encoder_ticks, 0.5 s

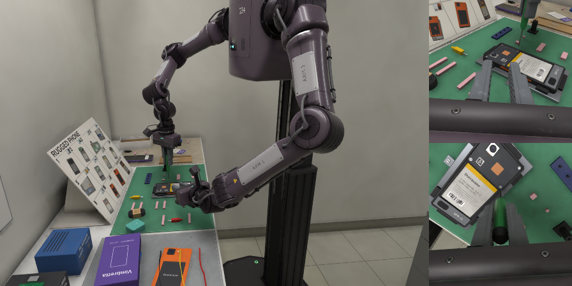R joints 57 44 -97 102 -64 -29 -74, 360 -167 115, 0 0 -100, 59 -81 0, 14. L joints 7 36 -62 76 -12 34 -166, 354 6 90, 31 -93 -21, -95 -31 0, 20. Torso joints 935. Base. Camera 504 862 562, -30 -89 -34, -95 32 0
2701,2550,946,3211,1321,1721,1211,14,2127,2459,1340,2912,1913,2440,163,20,935,0,0,2048

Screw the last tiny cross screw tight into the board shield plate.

2772,2540,858,3211,1359,1762,645,0,2127,2459,1340,2913,1913,2440,163,20,935,0,0,2048
